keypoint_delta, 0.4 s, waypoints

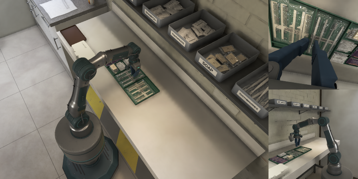R -1 1325 1093, 1 100 1, -56 0 83, 14. Base. Camera 1422, 0 81 58, 100 0 0

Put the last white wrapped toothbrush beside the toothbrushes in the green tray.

R489478496496500466502499536 B500500500
